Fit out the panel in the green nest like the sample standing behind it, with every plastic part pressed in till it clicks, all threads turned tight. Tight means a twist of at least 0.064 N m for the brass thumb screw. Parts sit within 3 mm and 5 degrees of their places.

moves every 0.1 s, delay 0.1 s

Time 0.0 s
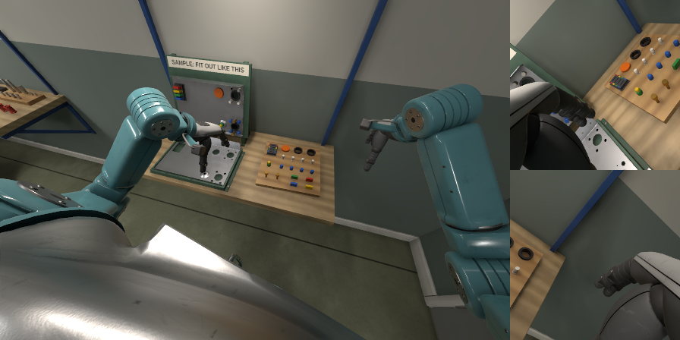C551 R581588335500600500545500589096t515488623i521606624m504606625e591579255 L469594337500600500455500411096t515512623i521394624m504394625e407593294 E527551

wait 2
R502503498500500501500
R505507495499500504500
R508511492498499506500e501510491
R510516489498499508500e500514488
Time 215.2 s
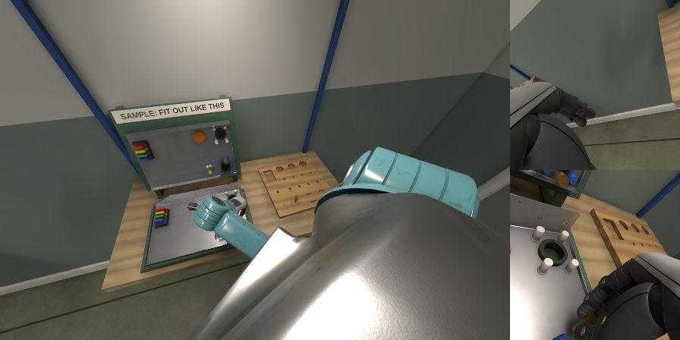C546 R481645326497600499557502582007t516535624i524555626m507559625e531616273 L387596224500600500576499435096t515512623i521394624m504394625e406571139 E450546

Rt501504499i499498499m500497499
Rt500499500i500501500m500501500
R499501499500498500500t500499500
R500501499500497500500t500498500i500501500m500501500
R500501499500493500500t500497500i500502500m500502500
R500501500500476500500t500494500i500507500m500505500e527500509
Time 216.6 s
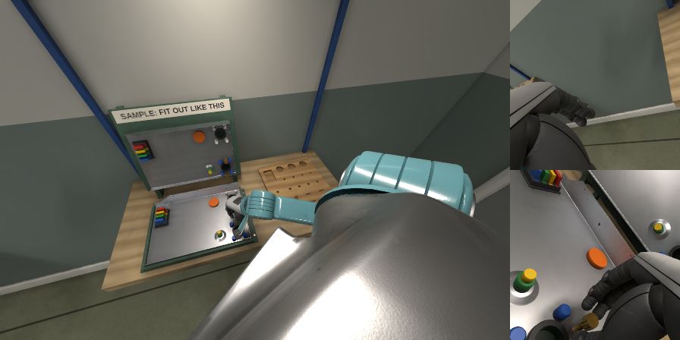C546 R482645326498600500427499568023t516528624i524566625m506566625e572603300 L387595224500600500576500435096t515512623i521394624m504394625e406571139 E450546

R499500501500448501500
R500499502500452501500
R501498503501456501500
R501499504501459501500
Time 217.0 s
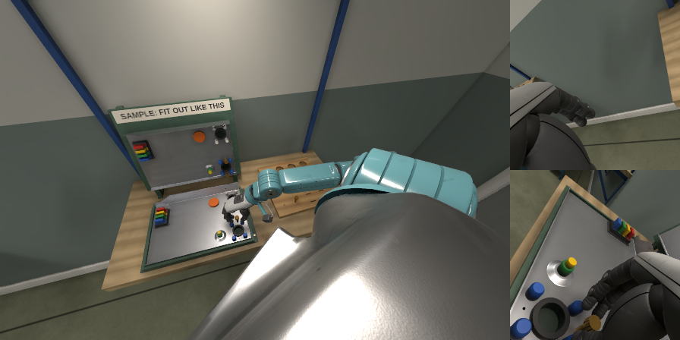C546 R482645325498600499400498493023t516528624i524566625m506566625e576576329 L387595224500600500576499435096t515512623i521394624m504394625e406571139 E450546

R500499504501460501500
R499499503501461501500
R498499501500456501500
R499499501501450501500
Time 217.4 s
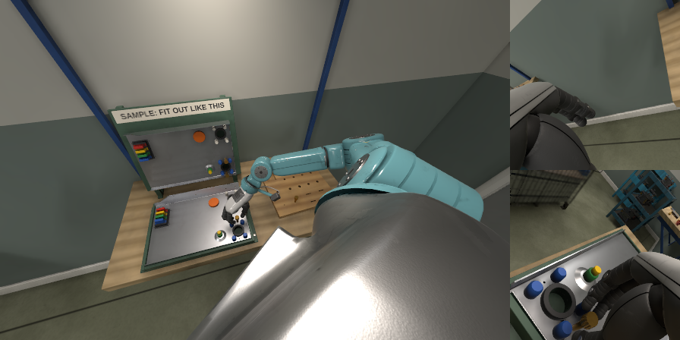C546 R482645327498600499422498437023t516528624i524566625m506566625e567575335 L387595224500600500576500435096t515512623i521394624m504394625e406571139 E450546

R499499500501447501500
R499499500501447501500
R498500500502447500500
R499500501502449500500e454502507
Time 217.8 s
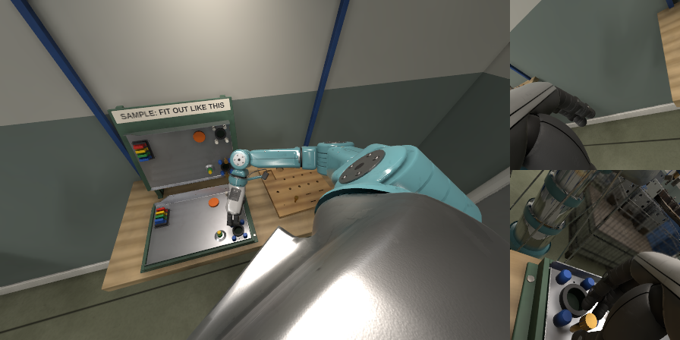C546 R482645327496600498480498402023t516528624i524566625m506566625e554581337 L387595224500600500576499435096t515512623i521394624m504394625e406571139 E450546

R499500501502465500500
R499500501501485500500
hold
hold
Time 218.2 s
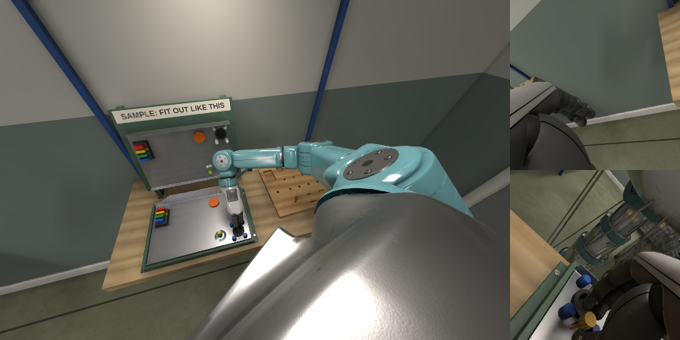C546 R482645327496600498522499402023t516528624i524566625m506566625e541581339 L387596224500600500576499435096t515512623i521394624m504394625e406571139 E450546

R500500500t500501500i500499500m500499500
Rt500504500i500496500m500495500
hold
Rt499504500i500496500m500495500
Rt499503500i500496500m500495500
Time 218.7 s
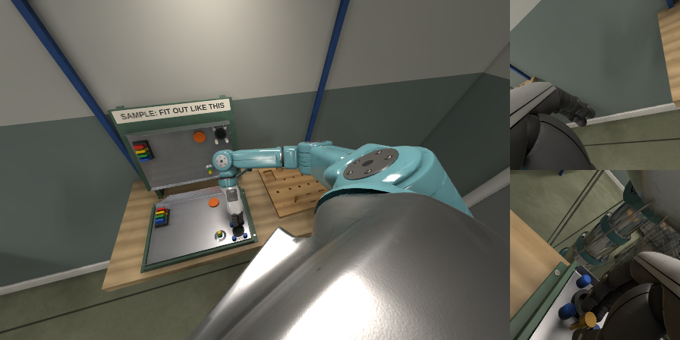C546 R482645327496600499521499402016t516531624i524562625m506561625e541581339 L387596224500600500576499435096t515512623i521394624m504394625e406571139 E450546

Rt500503500i500496500m500495500
Rt500503500i500495500m500498500
Rt500504500i500501500m500501500
R500500501t500504499i499498499m500497498
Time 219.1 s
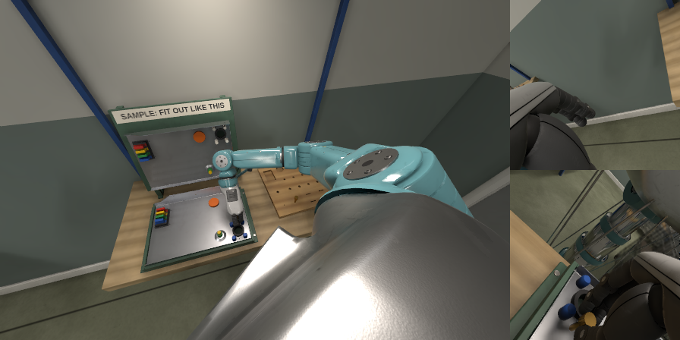C546 R482645327496600498521499402010t515533624i524559626m506558626e541581339 L387596224500600500576499435096t515512623i521394624m504394625e406571139 E450546

Rt501510497i499495498m500493497
R500500500500502500500t501511496i499493498m499492497
R500500500500519499500t501511496i499492498m499492497
R501500500499541499500t501511496
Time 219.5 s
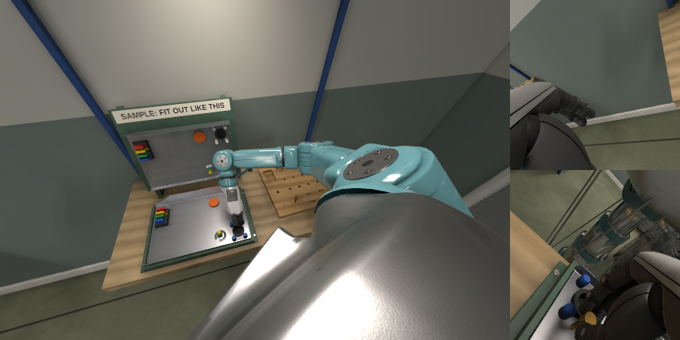C546 R482645327497600499510499401007t515536624i524559625m506556625e544581339 L387596224500600500576499435096t515512623i521394624m504394625e406571139 E450546

R502500500498553500500
R501500500498556500500t502513496e548486496
R501500499498555499500t502515495i498492497m500493497
R501501499499554499500t503516495i498491497
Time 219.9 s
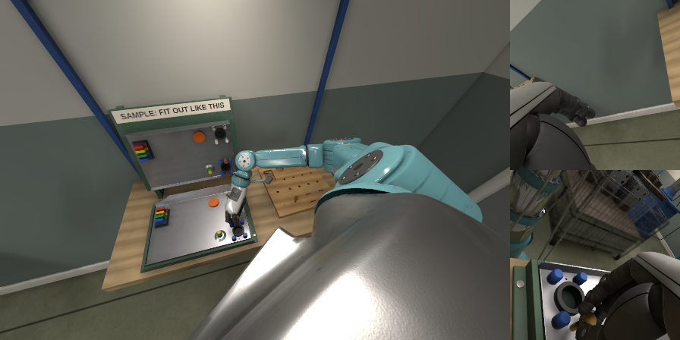C546 R482645327497600499436498424006t514536624i524558625m506556625e563576337 L387595224501600500576499435096t515512623i521394624m504394625e406571139 E450546

R501501499499550500500
R501500498498544501500t503516494e525492490
R500500497498541501500i498491496e522510480
R499500496498542500500e521530466
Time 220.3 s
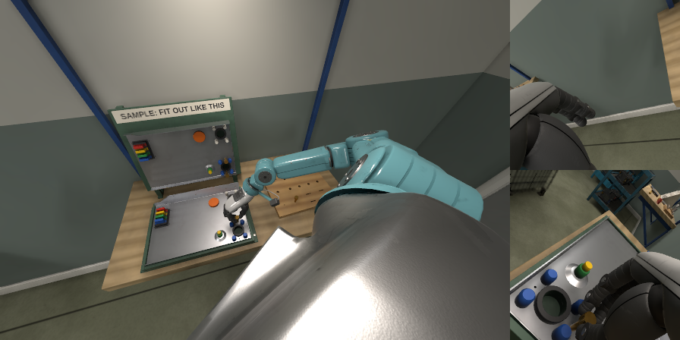C546 R482645327497600499403497474006t515536624i524558626m506556625e572572334 L387595224500600500576500435096t515512623i521394624m504394625e406571139 E450546

R499500497498545500500e516544454
R499500497499549500500
R499500498499554500500
R499500498499557500500
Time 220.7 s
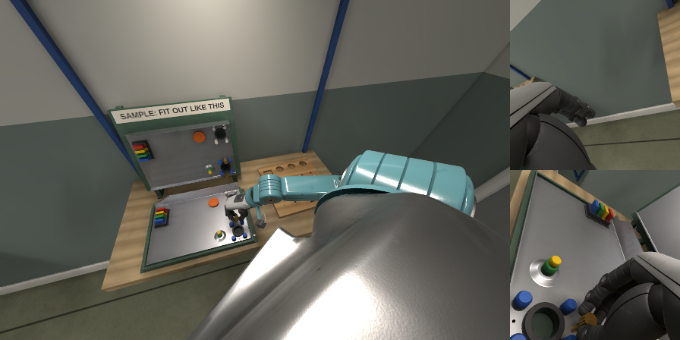C546 R482645326497600499413498550006t514535624i524557625m506556625e577594309 L387595224500600500576499435096t515512623i521394624m504394625e406571139 E450546

R499500499498558499500
R498500499498558499500
R498500499498557499500e440531449
R498500499498557499500e441519476
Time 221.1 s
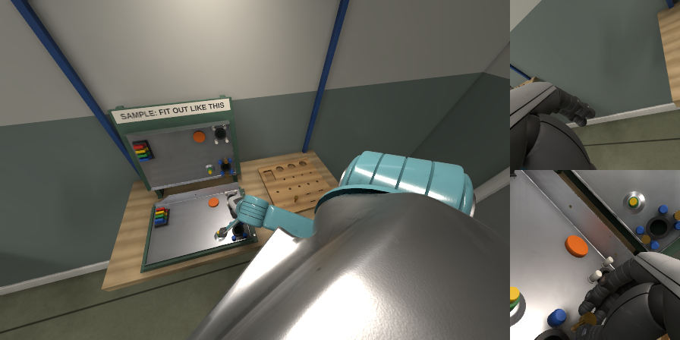C546 R482645327496600498480501598006t514535624i524557625m506555625e558613283 L387596224500600500576500435096t515512623i521394624m504394625e406571139 E450546

R498500499498557499500e440512488
R498499499499544499500
R498499499500522499500
R498499499500506499500
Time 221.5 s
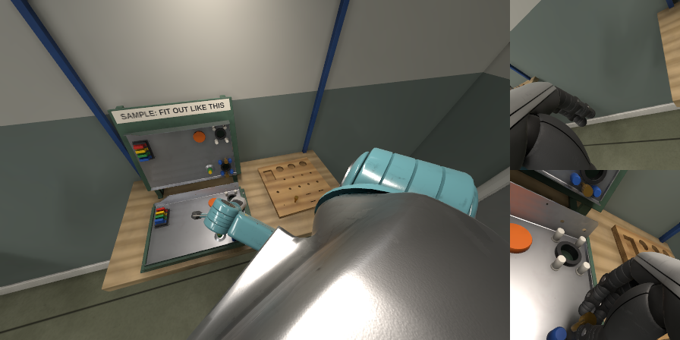C546 R482645326496600499539502592006t514535624i524557625m506555625e542616279 L387596224500600500576499435096t515512623i521394624m504394625e406571139 E450546

hold
hold
Rt502509498i499496499m500497499
R498500500500499500500t500499500i500499500m500499500
Ri500501500m500501500
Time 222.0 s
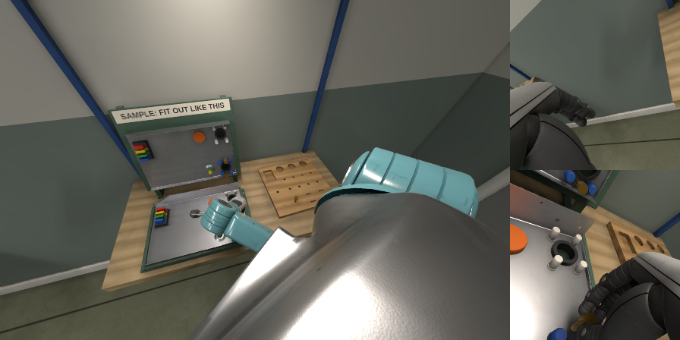C546 R482645326497600499540502591007t514535624i524558625m506556625e539616278 L387596224500600500576500435096t515512623i521394624m504394625e406571139 E450546

R498500500500498500500t500499500i500502500m500502500
Rt500499500i500502500m500503500
R499500499500494500500t500498500i500503500m500503500
R499500499500475500500t501494500i500505500m500508500
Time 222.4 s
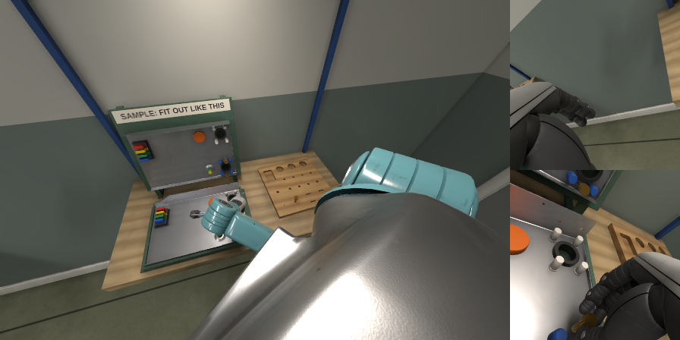C546 R482645326497600499538502592012t514533624i524560625m506559625e540616279 L387596224500600500576499435096t515512623i521394624m504394625e406571139 E450546

R500500500501455500500t501495500i500505500m500509500e551491524
R501500500502446501500t501497500m501507500
R501500499501444501500m501502500e562472544
R501500499501444501500m500499500
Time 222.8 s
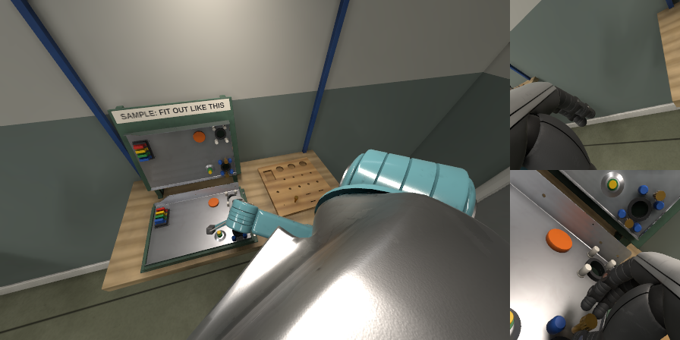C546 R481645326497600499474500597024t515528624i524565625m506568625e557612287 L387596224500600500576500435096t515512623i521394624m504394625e406571139 E450546

R501500500501444501500
R500500500501444501500
R500500500501445501500
R501500500501450501500
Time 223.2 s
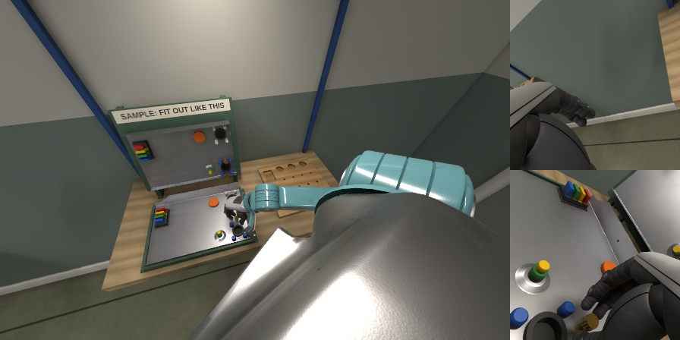C546 R482645326497600499411498546023t515528624i524565625m506566625e577594311 L387596224500600500576500435096t515512623i521394624m504394625e406571139 E450546

R501500502501455501500
R501500503501459500500
R501499504501462500500
R501499503501463500500
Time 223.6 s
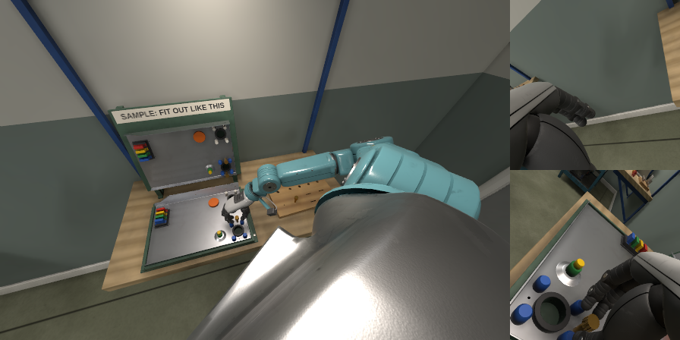C546 R482645326497600500402497482023t515528624i524565625m506566625e575574331 L387596224500600500576499435096t515512623i521394624m504394625e406571139 E450546

R500500502501460500500
R499500501500452501500
R498499500500446501500
R498499499501444501500
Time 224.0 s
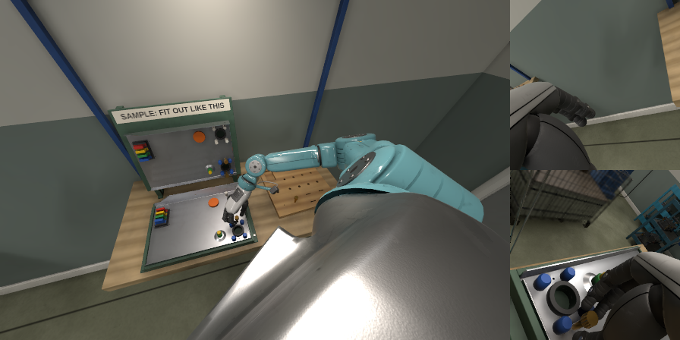C546 R482645327497600499440497420023t515528624i524565625m506566625e562577337 L387596224500600500576500435096t515512623i521394624m504394625e406571139 E450546

R499500500502444501500
R500500500502444500500
R499500500502452500500
R499500501501474500500
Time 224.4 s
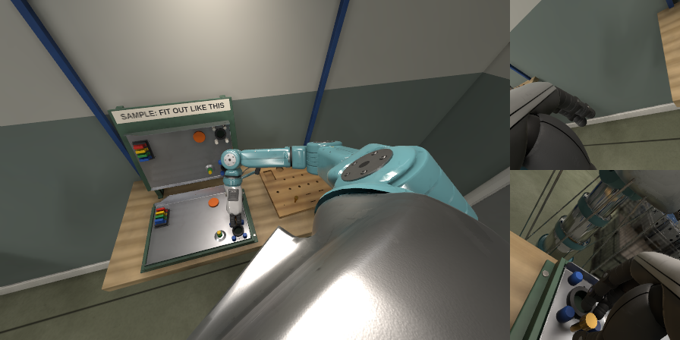C546 R482645327496600498514499401023t515528624i524565625m506566625e543582338 L387596224500600500576499435096t515512623i521394624m504394625e406571139 E450546

R500500501501492499500
hold
hold
Rt500504500i500496500m500496500
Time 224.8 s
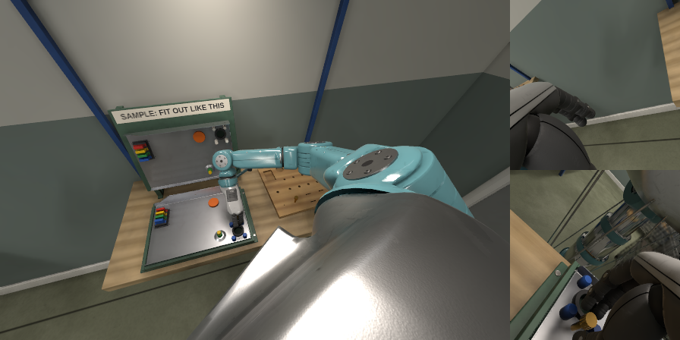C546 R482645327497600499521499402023t515528624i524565625m506566625e541582339 L387596224500600500576500435096t515512623i521394624m504394625e406571139 E450546

hold
Rt500504500i500496500m500496500
Rt500503500i500495500m500496500
Rt500503500m500496500
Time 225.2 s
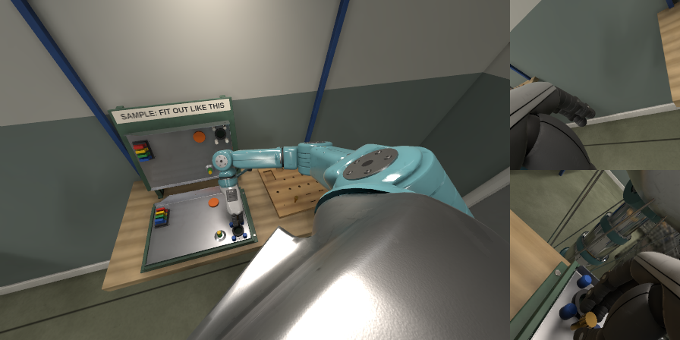C546 R482645327497600499521500402014t515532624i524560625m506561625e541582339 L387596224500600500576499435096t515512623i521394624m504394625e406571139 E450546

Rt500503500i500495500m500495500
Rt500503500i499500500m501500500
Rt500501500i499498500m500499500
Rt501507498i499495498m500496498
Rt501513496i498491497m499492497
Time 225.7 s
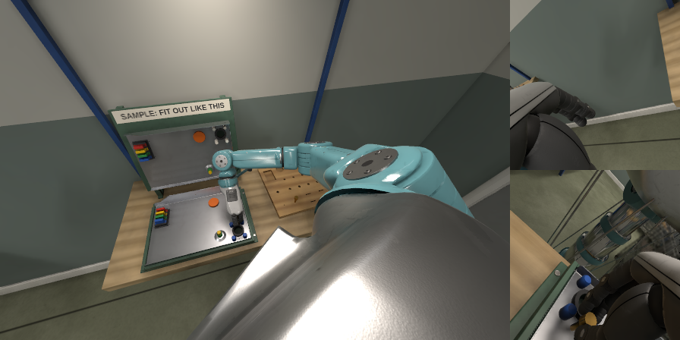C546 R482645327497600499521500402010t515534624i524559626m506560626e541582339 L387596224500600500576499435096t515512623i521394624m504394625e406571139 E450546

R500501500500509500500t502517494i498490496m499491496
R500501500499530500500t502516494e525495500
R501500500498548500500t502516494i498490496m500492496
R501500499498555500500m500493497
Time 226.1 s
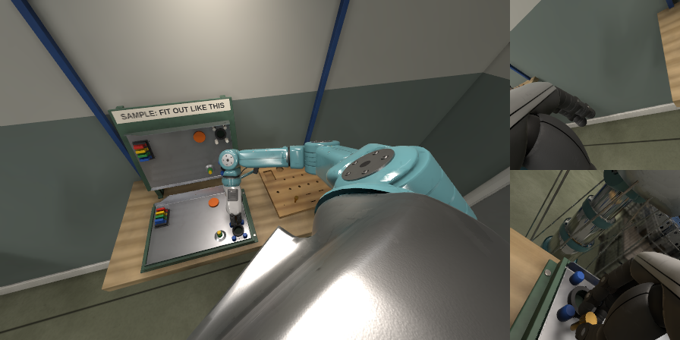C546 R482645327497600499492499400006t515536624i524558625m506557625e546581338 L387596224500600500576499435096t515512623i521394624m504394625e406571139 E450546

R501500499498556499500
R501500499498555499500i498490497
R501501500499552500500
R501501499499547500500
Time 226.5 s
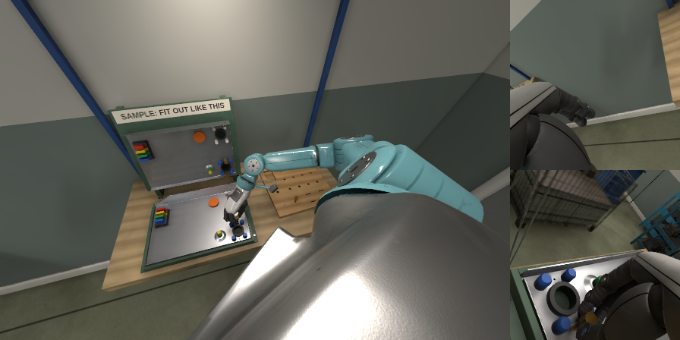C546 R482645327498600499422498438006t514536624i525557625m506557625e565575336 L387596224500600500576499435096t515512623i521394624m504394625e406571139 E450546

R500500498498542500500e522499488
R499500497498541501500e522521473
R499501497499544500500e520538459
R499501498499547500500
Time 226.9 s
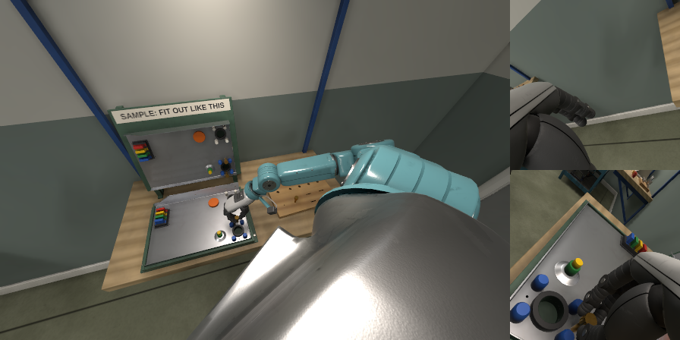C546 R482645326497600499400497497006t513535624i524556625m506557625e575575330 L387596224500600500576499435096t515512623i521394624m504394625e406571139 E450546

R499500499499552500500
R499500499499556499500t505517494i498492497
R499500500498557499500
R499500500498557499500
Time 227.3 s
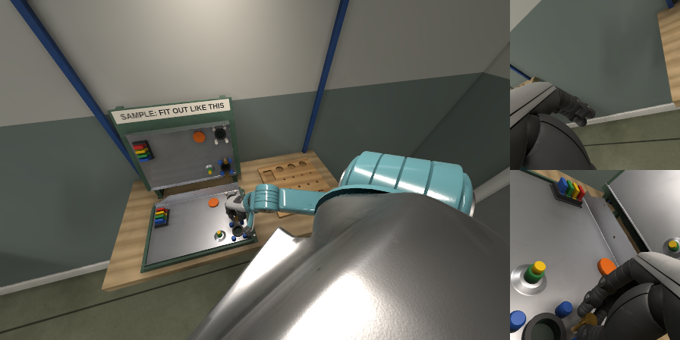C546 R482645326497600499426498567006t513535624i525556625m506557625e576597306 L387596224500600500576499435096t515512623i521394624m504394625e406571139 E450546

R499500500499558499500
R499501499499558499500e439528457
R499500499498557499500e440517480
R498500500498553498500
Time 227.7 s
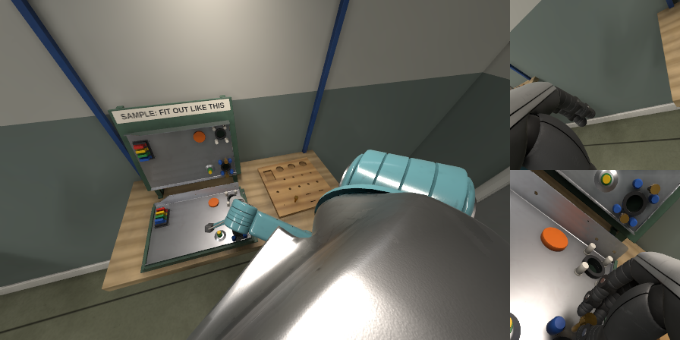C546 R482645327496600499501501600006t514535624i525556625m506557625e555613282 L387596224500600500576500435096t515512623i521394624m504394625e406571139 E450546

R498500499499534498500t506517494e460504491
hold
hold
hold
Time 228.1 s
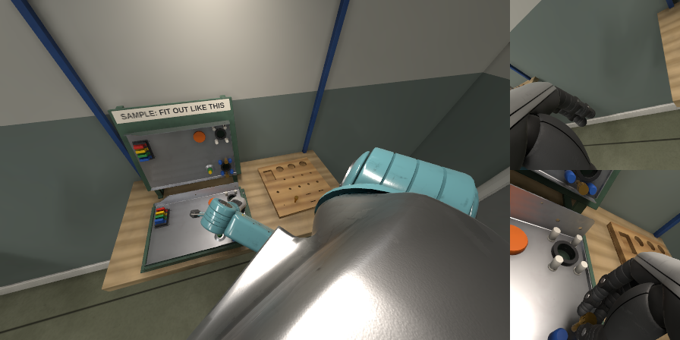C546 R481645326497600499540502592006t515536624i525556626m506557625e539616279 L387596224500600500576500435096t515512623i521394624m504394625e406571139 E450546

Rt503513496i498493497m500495498
Rt501504499i499497499m500498499
R499500500500499500500t500499500i500501500m500501500
Rt500498500m500501500
R499500499500498500500t500498500i500502500m500502500
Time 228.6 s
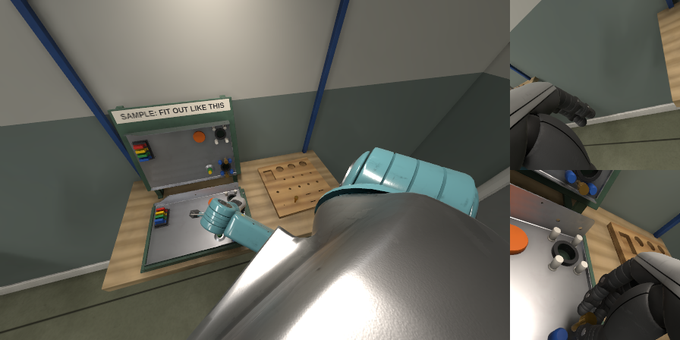C546 R481645326497600499540502592008t514535624i525558626m506558625e539616279 L387596224500600500576500435096t515512623i521394624m504394625e406571139 E450546

R499500499500494500500t500498500i500502500m500502500
R500500500500475500500t500495500i500507500m500506500
R501501500501455501500t501496500i499508499m500507500
R501501500501446501500t501497500i499505499m501506500e562482535
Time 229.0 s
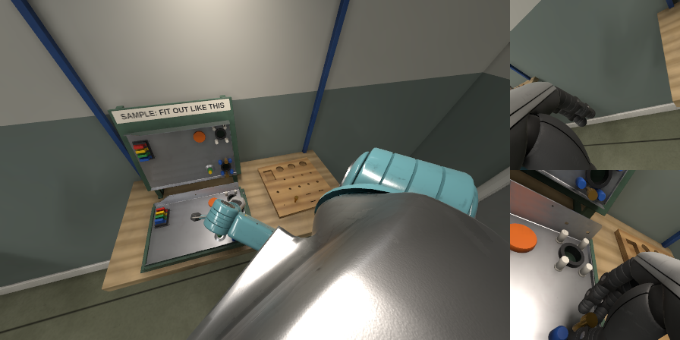C546 R481645326497600499524502597015t514531624i525561626m506561625e545615281 L387596224501600500576499435096t515512623i521394624m504394625e406571139 E450546

R501500500502444501500i499502500m501502500
R501500500502444501500t500499500
R501500499501444501500
R501500500501444501500i500499500e533444566
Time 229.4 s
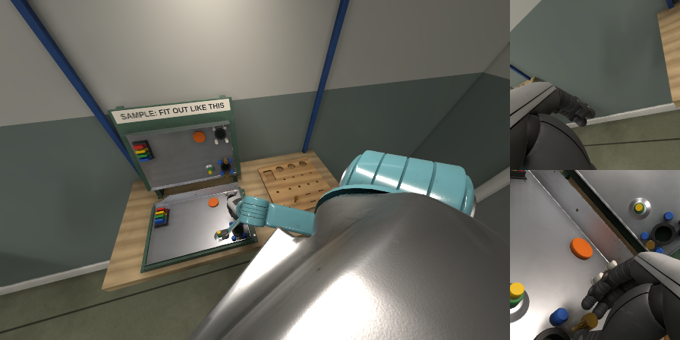C546 R482645326497600500446499584023t515529624i524567625m507566625e569605298 L387596224500600500576499435096t515512623i521394624m504394625e406571139 E450546

R501500501501445501500
R501499501501450500500
R501499502501456500500
R501500503500459501500
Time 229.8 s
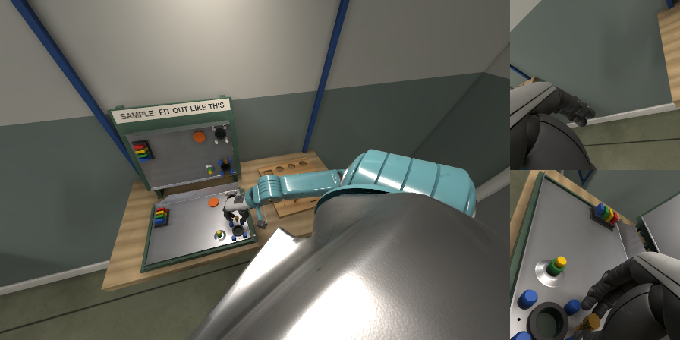C546 R482645325497600499402498520023t515528624i524566625m507566625e578581324 L387595224500600500576499435096t515512623i521394624m504394625e406571139 E450546

R501500504500462501500
R500499504501463501500
R500500502501460500500
R499500501501453501500
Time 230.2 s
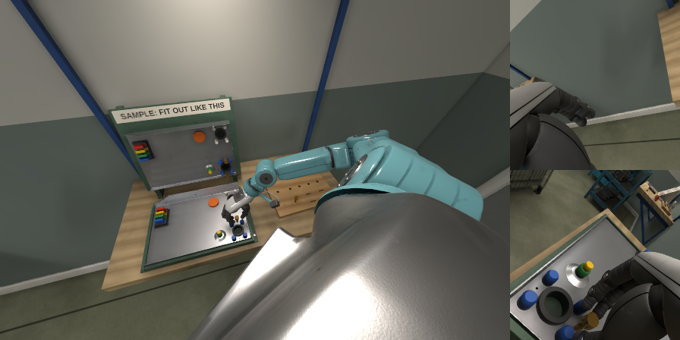C546 R482645327497600499407497463023t515528624i524566625m507566625e571571335 L387595224500600500576500435096t515512623i521394624m504394625e406571139 E450546

R498499500501447501500
R498499500501444501500
R499499500502443501500
R499500500502444500500
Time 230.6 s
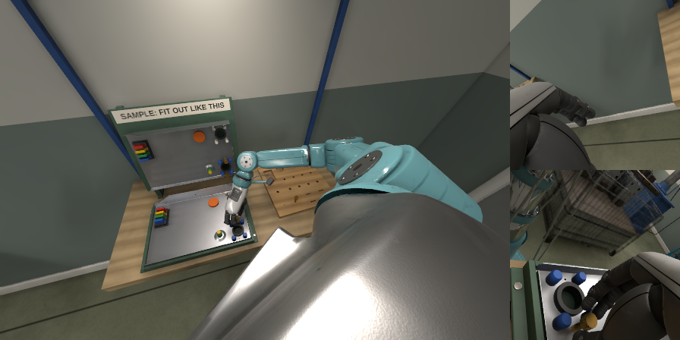C546 R482645327496600499458497410023t515528624i524566625m507566625e557578337 L387595224500600500576499435096t515512623i521394624m504394625e406571139 E450546

R500500501502453500500
R500500501502473500500
hold
hold
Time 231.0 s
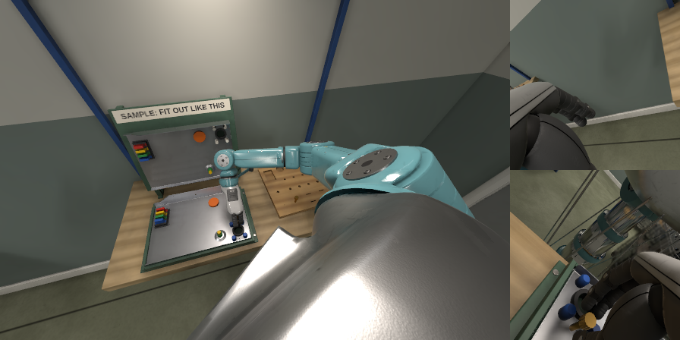C546 R482645327496600499522500402023t515528624i524566625m507566625e542581339 L387596224500600500576499435096t515512623i521394624m504394625e406571139 E450546

hold
R499500500t500503500i500496500m500496500
Ri500495500
Rt500504500i500495500m500496500
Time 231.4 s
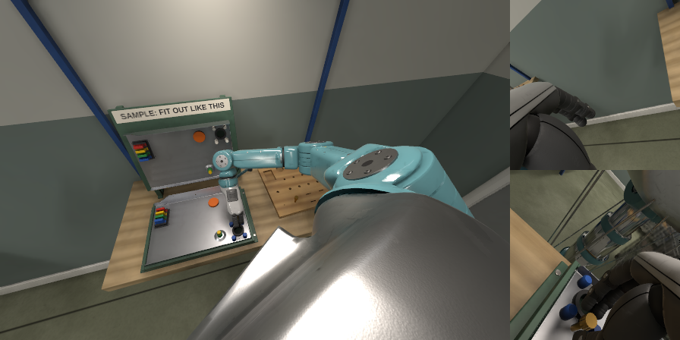C546 R482645327496600499521500402019t515530624i524564625m507564625e542582339 L387596224500600500576499435096t515512623i521394624m504394625e406571139 E450546

Ri500495500m500496500
Rt500503500i500495500m500496500
Rt500503500i500495500m500495500
Rt500503500i500500499m500495500
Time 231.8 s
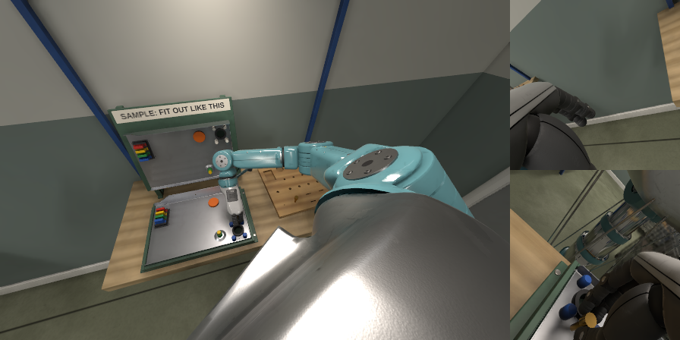C546 R482645327496600499521500402011t515533624i524558626m507560625e541582339 L387596224500600500576499435096t515512623i521394624m504394625e406571139 E450546

Rt500501500i499497499m500499500
Rt501508497i498494498m499497498
Rt501512496i498492498m499495497
R500500500499509499500
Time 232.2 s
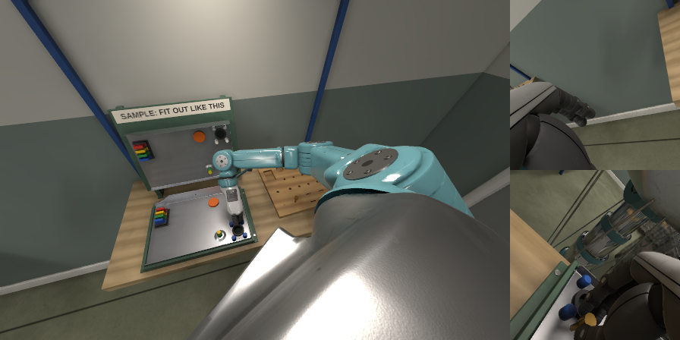C546 R482645327496600499521500402009t515534624i524557626m506558625e541582339 L387595224500600500576499435096t515512623i521394624m504394625e406571139 E450546

R500500500499530499500i499492498m500494498
R501501500499548500500t502511497e541491498
R501501500498555500500t502513496i498492497
R501501500498556500500t503515496i498492497m500494497
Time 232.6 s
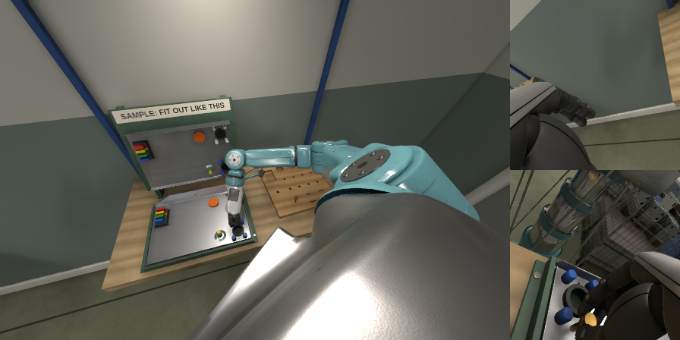C546 R482645327497600500472499404007t514535624i524556626m506557625e551580338 L387596224500600500576500435096t515512623i521394624m504394625e406571139 E450546

R501501500498555500500t503516494i498491496m499493496
R501501500498553499500
R501501499498547500500
R500500498499542500500t503515495i497490496e523500487
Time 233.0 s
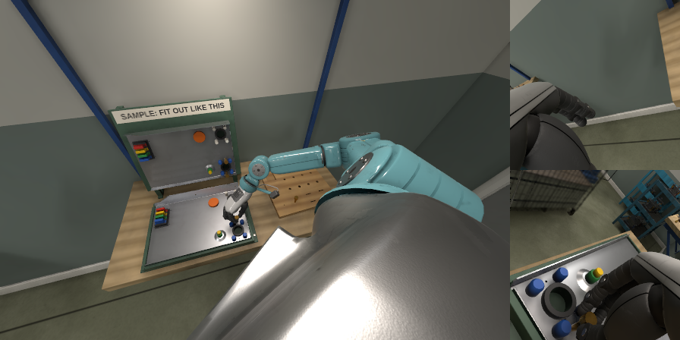C546 R482645327498600499412498453006t514536623i525557625m506557624e568573336 L387596224500600500576499435096t515512623i521394624m504394625e406571139 E450546

R499500497499541500500e522521473
R499500497498544500500e520538459
R500500498498547500500
R499500498499551500500
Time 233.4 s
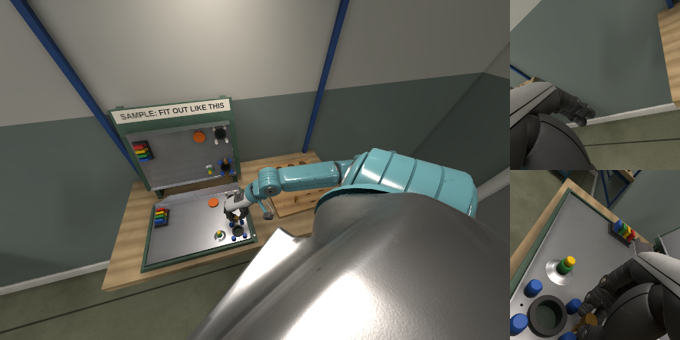C546 R482645326497600498403498523006t513535624i524556625m505557624e578585320 L387596224500600500576499435096t515512623i521394624m504394625e406571139 E450546

R499500499499555500500
R499500499499558499500
R499500499499558499500
R499500500499557499500
